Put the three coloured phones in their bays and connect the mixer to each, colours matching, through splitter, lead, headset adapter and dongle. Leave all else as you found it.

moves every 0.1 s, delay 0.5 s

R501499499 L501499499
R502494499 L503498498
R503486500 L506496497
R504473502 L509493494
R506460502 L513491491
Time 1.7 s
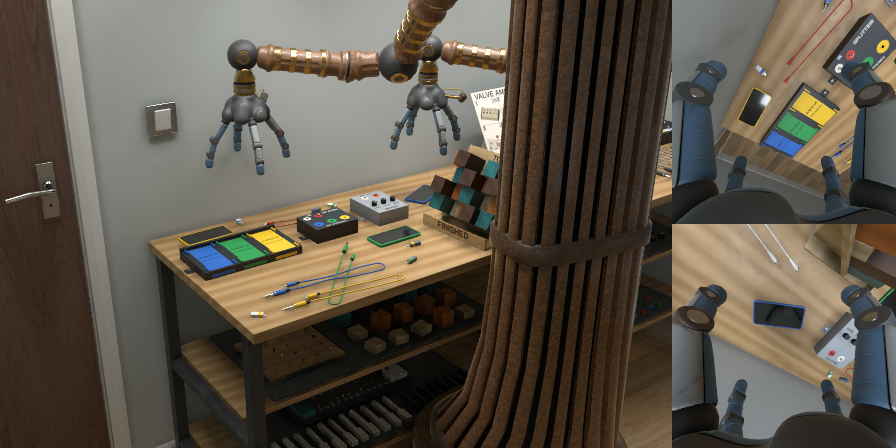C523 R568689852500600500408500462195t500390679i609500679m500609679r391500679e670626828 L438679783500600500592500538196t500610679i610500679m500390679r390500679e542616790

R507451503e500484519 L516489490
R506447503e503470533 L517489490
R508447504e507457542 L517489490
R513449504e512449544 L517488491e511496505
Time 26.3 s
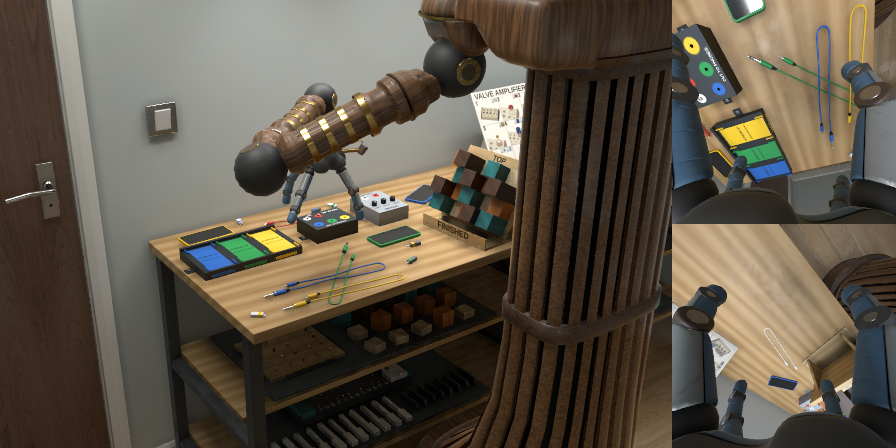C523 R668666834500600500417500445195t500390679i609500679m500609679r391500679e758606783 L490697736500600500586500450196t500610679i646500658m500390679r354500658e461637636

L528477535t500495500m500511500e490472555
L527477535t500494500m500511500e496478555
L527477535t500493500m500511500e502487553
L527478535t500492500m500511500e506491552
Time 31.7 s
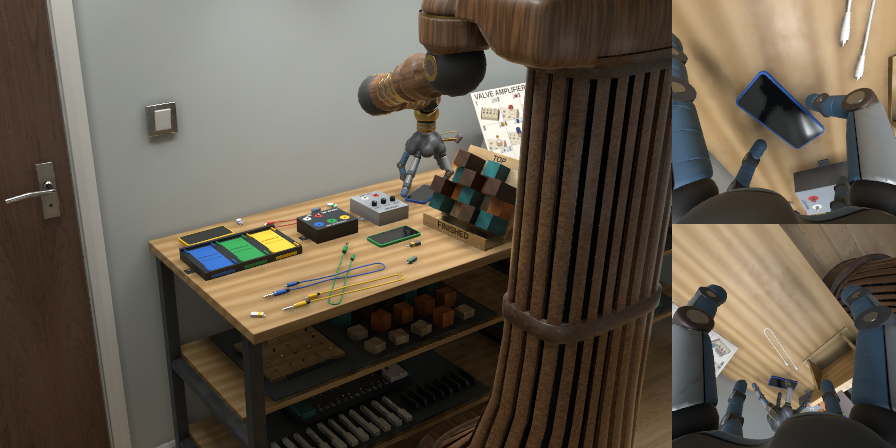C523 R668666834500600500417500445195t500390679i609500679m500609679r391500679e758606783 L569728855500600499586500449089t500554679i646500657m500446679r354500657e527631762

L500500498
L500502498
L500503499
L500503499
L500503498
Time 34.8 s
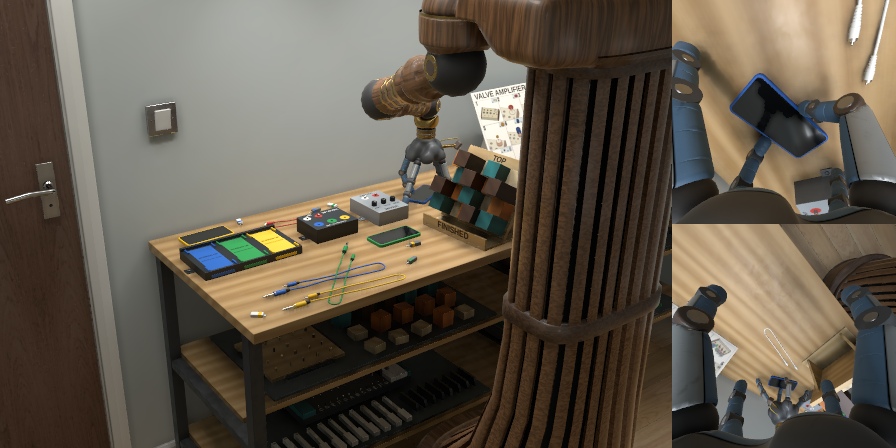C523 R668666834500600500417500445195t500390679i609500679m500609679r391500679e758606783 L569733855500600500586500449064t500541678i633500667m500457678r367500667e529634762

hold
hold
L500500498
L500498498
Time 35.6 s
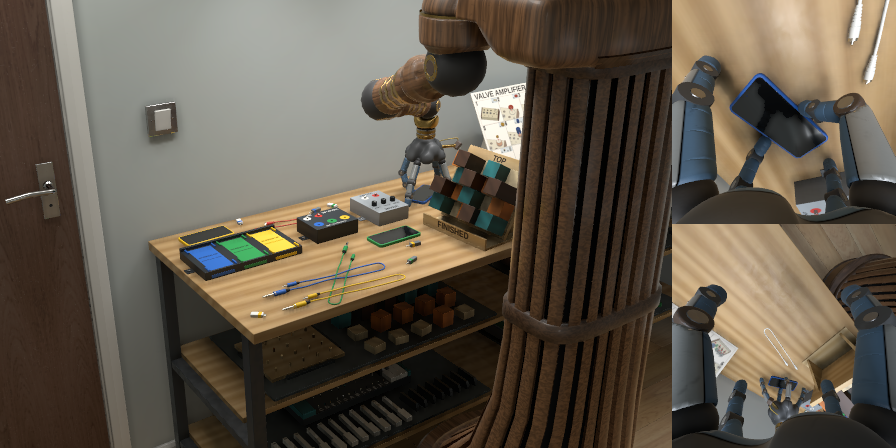C523 R668666834500600500417500445195t500390679i609500679m500609679r391500679e758606783 L569733855500600500586500449064t500541678i617500677m500457678r384500677e528634762

L490474490500497500500
L482473483500496499500e471491493
L473472477500494499500e462492486
L467472472499492500500e460494481
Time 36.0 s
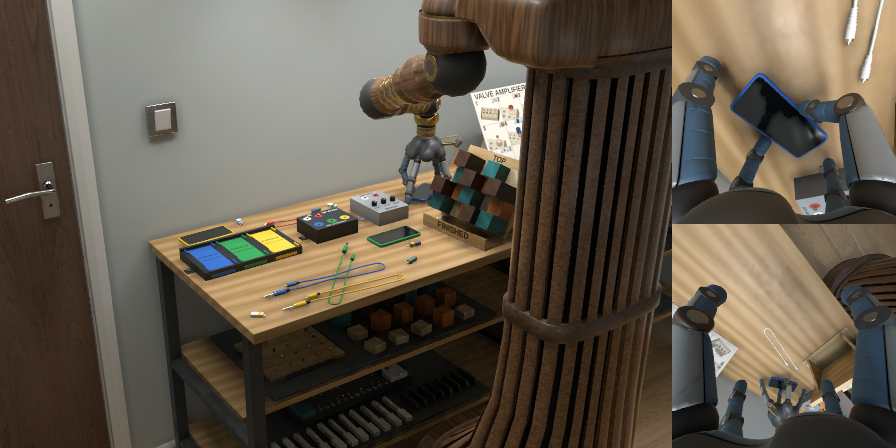C523 R668666834500600500417500445195t500390679i609500679m500609679r391500679e758606783 L569730855500600500586500449064t500541678i616500677m500457678r384500677e527633762

L464474469499491500500e459495477
L463477468499491500500e460494475
L462482467499491500500e463497473
L461488466499492499500e466501471
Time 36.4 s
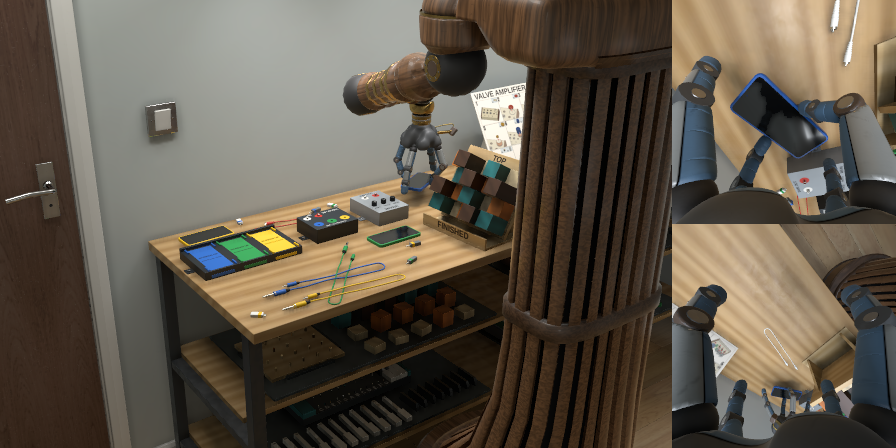C523 R668666834500600500417500445195t500390679i609500679m500609679r391500679e758606783 L563719850500600501588500453064t500541678i616500677m500457678r384500677e517630759

L460494465498492499500e468503468
L459498464498491500500e470504466
L458499464499491500500e472505464
L458499464499491500500e474504463
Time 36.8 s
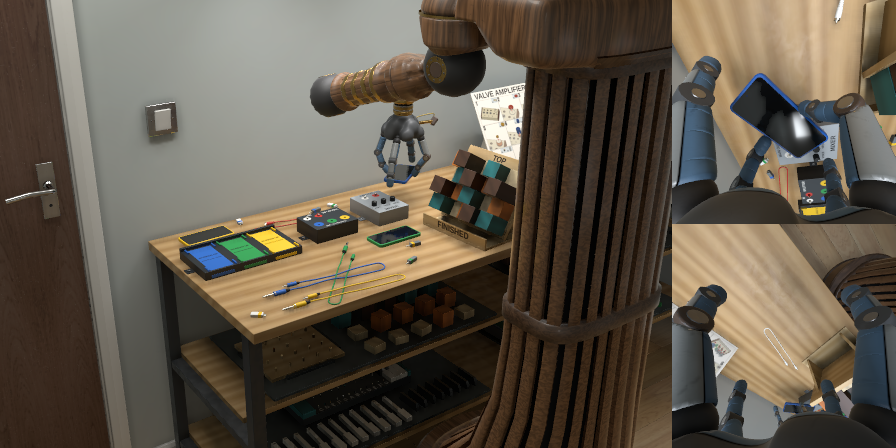C523 R668666834500600500417500445195t500390679i609500679m500609679r391500679e758606783 L547708837500600501594500465064t500541678i616500677m500457678r384500677e496627748

L459500464499491500500e476503462
L459500464499491500500e478503462
L459499464499492500500e480503461
L459499464499492500500e482502461
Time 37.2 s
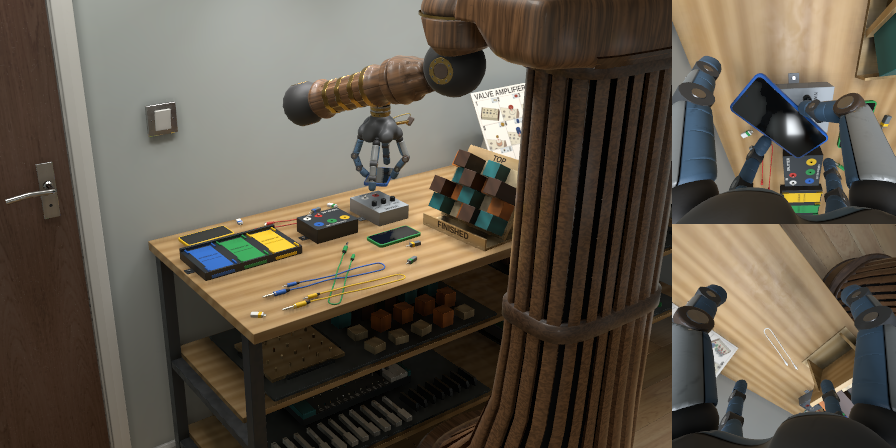C523 R668666834500600500417500445195t500390679i609500679m500609679r391500679e759606783 L529706822500600501598500478064t500541678i616500677m500457678r384500677e480629732

L459500464499491500500e484500461
L459501465499491500500e486500460
L459501465499492500500e489501461
L460502465499492500500e491501462
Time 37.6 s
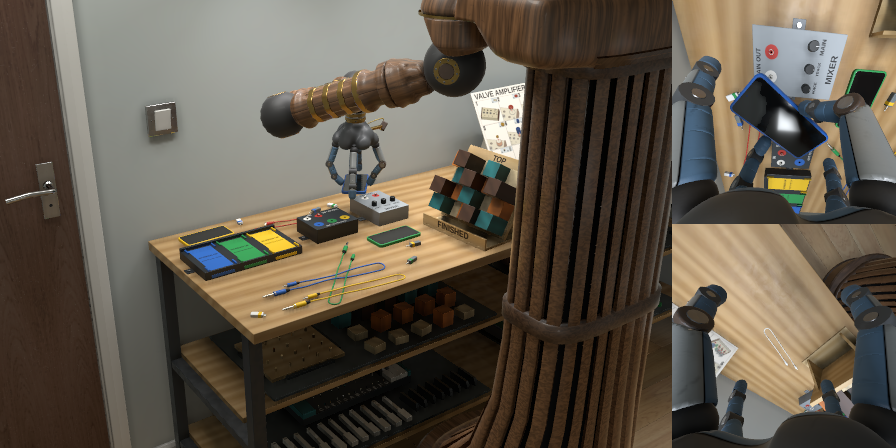C523 R668666834500600500417500445195t500390679i609500679m500609679r391500679e759606783 L511706807500600501600500491064t500541678i616500677m500457678r384500677e468630713

L460504465500491501500e492500462
L460505465500491501500e494501462
L459505465499492500500e496501464
L459505465499492500500e498500465
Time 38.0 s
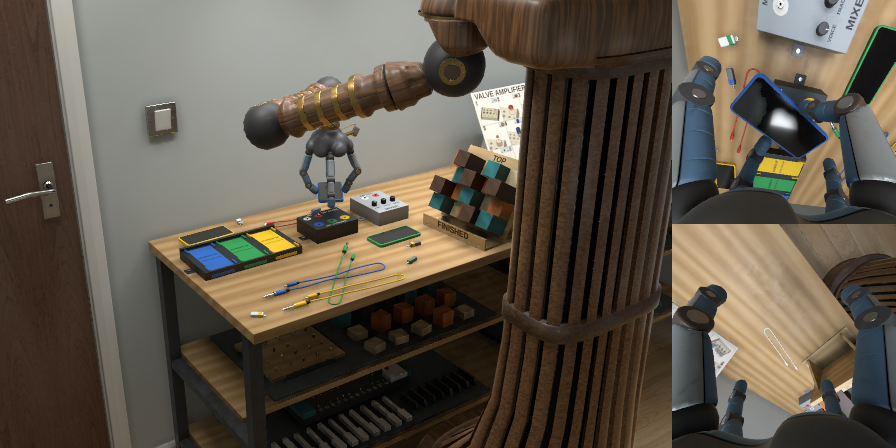C523 R668666834500600500417500445195t500390679i609500679m500609679r391500679e759606783 L492707792501600500600499504064t500541678i616500677m500457678r384500677e460631694

L460505465500491500500e499500466
L460504465500491500500e500500467
L460504464499492501500e501499470
L460504465499492501500e502498472
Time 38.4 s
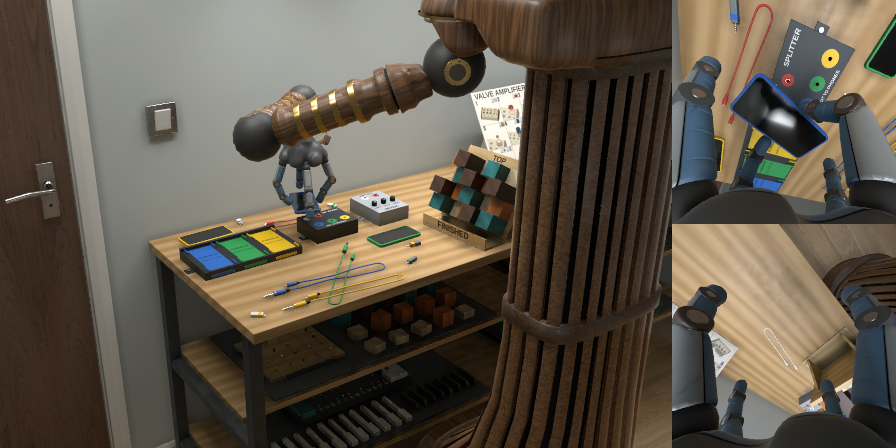C523 R668666834500600500417500445195t500390679i609500679m500609679r391500679e759606783 L474709776500600500598500518064t500541678i616500677m500457678r384500677e456632675

L460505465500491500500e503499474
L460505465500491500500e503499475
L460505465500492501500e503499478
L461504466500492501500e503498480
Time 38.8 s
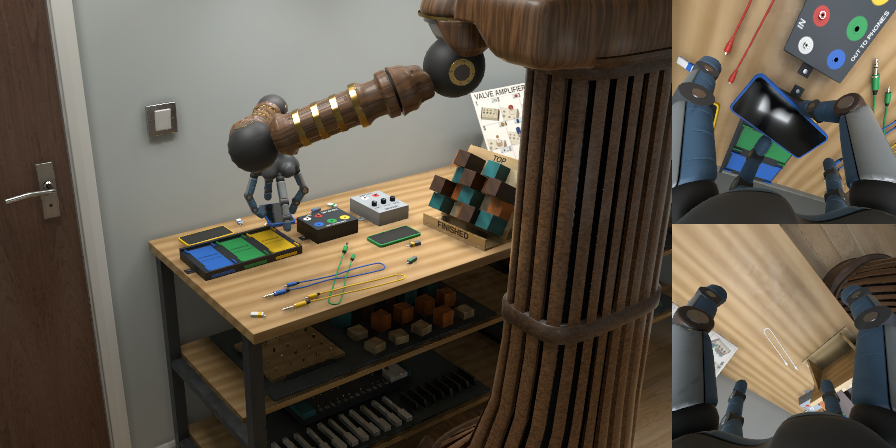C523 R668666834500600500417500445195t500390679i609500679m500609679r391500679e759606783 L456711761501600500595499530064t500541678i616500677m500457678r384500677e456632659

L462504466500491501500e503498483
L463506468499492501500e503499487
L471508474500494500500e502500492
L480509482500496500500e502503496
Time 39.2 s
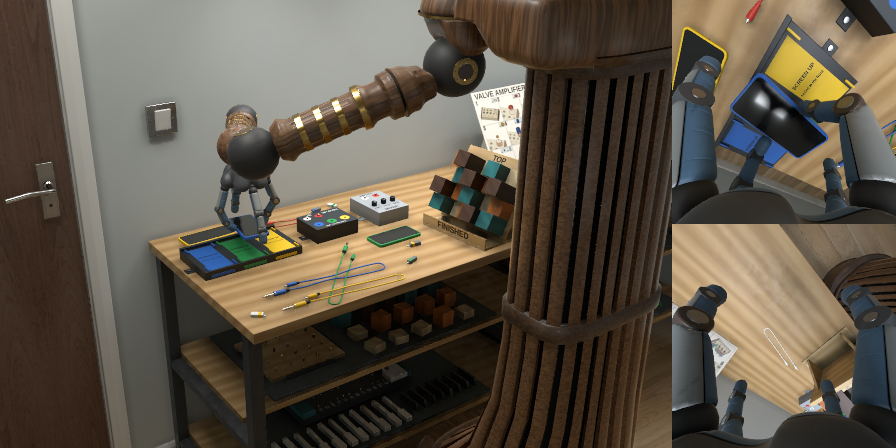C523 R668666834500600500417500445195t500390679i609500679m500609679r391500679e758606783 L438714746501600500590499543064t500541678i616500677m500457678r384500677e457632645

L490508490e502504499
L497505497500499501500
L500502499
hold
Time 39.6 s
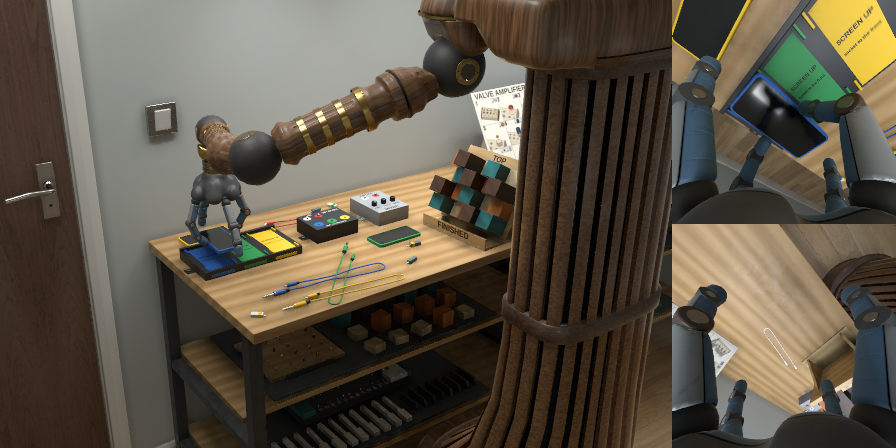C523 R668666834500600500417500445195t500390679i609500679m500609679r391500679e758606783 L421717732501600500584500554064t500541678i616500677m500457678r384500677e459631637

hold
hold
hold
hold
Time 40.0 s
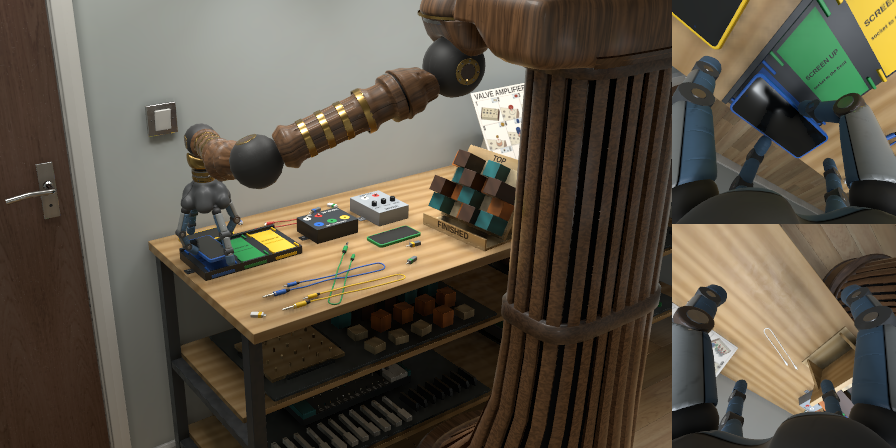C523 R668666834500600500417500445195t500390679i609500679m500609679r391500679e758606783 L416721729501600500583499556064t500541678i616500677m500457678r384500677e460633635

L502498501
hold
L501499501
L501499500
Lt500486495m500522491
hold
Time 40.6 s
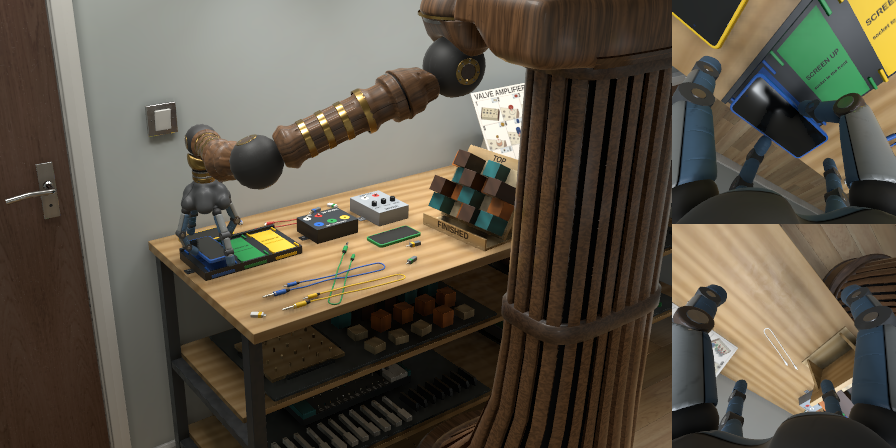C523 R668666834500600500417500445195t500390679i609500679m500609679r391500679e758606783 L416721729500600500583500556064t500541678i616500677m500457678r384500677e460633635

hold
hold
hold
L500502499500500501500
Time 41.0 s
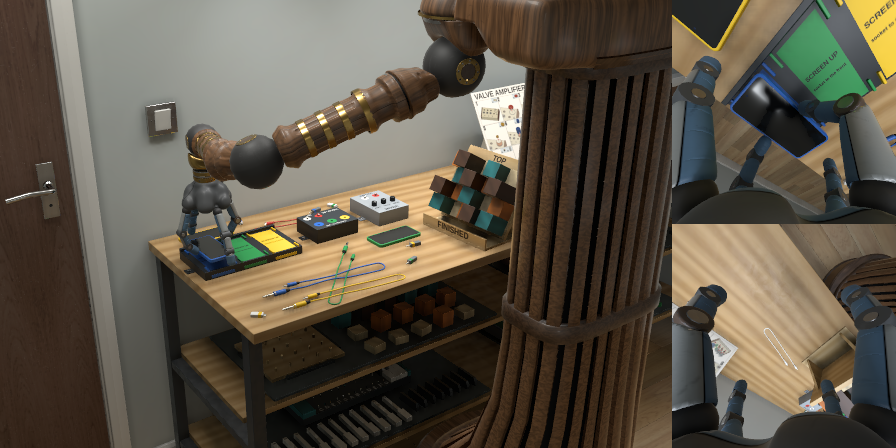C523 R668666834500600500417500445195t500390679i609500679m500609679r391500679e758606783 L417721729500600500583500556064t500541678i616500677m500457678r384500677e460633636

L500506499500501501500
L501507499500501501500
L501506500
L501506499
L500505499
L500504499
